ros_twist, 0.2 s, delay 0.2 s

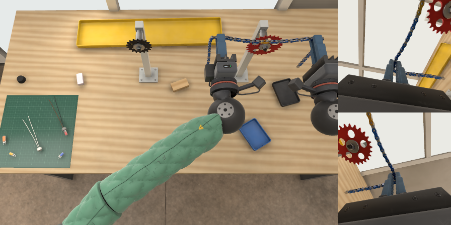R 922 -218 428, 98 -18 -1, 1 0 100, 8. L 972 27 430, 98 -18 -1, -1 0 -100, 8. Base. Camera 593 227 1053, 32 -5 -95, -18 -98 -1

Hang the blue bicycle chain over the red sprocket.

right_twist: {linear: {x: 0.055, y: -0.039, z: -0.001}, angular: {x: 0.00, y: 0.00, z: 0.00}}
right_gripper: {position: 0.000}
left_twist: {linear: {x: 0.057, y: -0.041, z: -0.002}, angular: {x: 0.00, y: 0.00, z: 0.00}}
left_gripper: {position: 0.000}
cmd_vel: {linear: {x: 0.000, y: 0.000}, angular: {z: 0.00}}
